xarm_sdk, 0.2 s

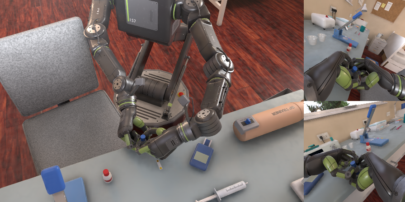R 662 284 15, 22 81 -54, 97 -16 16, 8, tips 18 32 106, 18 65 107, 6 45 62, -10 43 56, -22 41 51. L 662 263 36, -9 -83 -55, -99 13 -3, 11, tips 19 -28 106, 18 -64 107, 6 -44 63, -10 -41 57, -22 -41 52. Camera 1031 474 720, -59 -27 -76, -41 91 -1
right.set_servo_cartesian([662.3, 284.1, 14.6, 163.8, -55.5, 94.2])
right.set_gripper_position(68)
right.move_thumb(17.8, 32.5, 105.6)
right.move_index(17.6, 65.0, 107.0)
right.move_middle(6.1, 45.2, 62.3)
right.move_ring(-9.9, 43.0, 55.9)
right.move_little(-21.6, 41.3, 51.0)
left.set_servo_cartesian([662.3, 262.7, 36.5, -177.3, -56.8, -99.8])
left.set_gripper_position(94)
left.move_thumb(18.7, -28.4, 106.0)
left.move_index(17.9, -63.9, 107.0)
left.move_middle(6.2, -44.0, 62.8)
left.move_ring(-9.7, -41.2, 57.2)
left.move_little(-22.1, -40.8, 52.0)

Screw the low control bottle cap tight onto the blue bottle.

right.set_servo_cartesian([662.3, 284.3, 14.7, 163.6, -55.4, 94.2])
right.set_gripper_position(0)
right.move_thumb(18.7, 42.8, 100.9)
right.move_index(19.4, 54.6, 102.7)
right.move_ring(-10.1, 43.2, 55.7)
right.move_little(-21.2, 41.3, 51.0)
left.set_servo_cartesian([664.0, 263.8, 38.2, -177.3, -57.0, -88.4])
left.set_gripper_position(92)
left.move_thumb(18.6, -28.5, 105.5)
left.move_index(17.8, -63.7, 107.1)
left.move_middle(6.2, -44.8, 62.7)
left.move_ring(-9.8, -41.3, 57.3)
left.move_little(-21.9, -40.8, 52.1)
